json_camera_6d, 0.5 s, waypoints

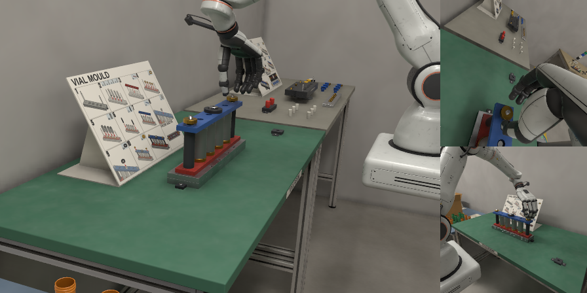R 39 -185 1531, -6 95 31, 59 -22 78, 51, tips 21 30 176, 30 102 178, 5 103 178, -18 102 173, -39 105 155. Base. Camera 480, 5 -95 -30
{"arm": {"position": [0.039, -0.185, 1.531], "rotation": [-0.806, -0.234, 0.544, 0.589, -0.217, 0.779], "gripper": 0.051, "thumb": [0.021, 0.030, 0.176], "index": [0.030, 0.102, 0.178], "middle": [0.005, 0.103, 0.178], "ring": [-0.018, 0.102, 0.173], "little": [-0.039, 0.105, 0.155]}, "base": [0.000, 0.000, 0.000]}

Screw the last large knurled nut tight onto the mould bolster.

{"arm": {"position": [0.093, -0.239, 1.494], "rotation": [-0.806, -0.232, 0.545, 0.589, -0.218, 0.779], "gripper": 0.051, "thumb": [0.021, 0.031, 0.175], "index": [0.029, 0.102, 0.178], "middle": [0.005, 0.103, 0.178], "ring": [-0.018, 0.102, 0.173], "little": [-0.039, 0.106, 0.155]}, "base": [0.000, 0.000, 0.000]}
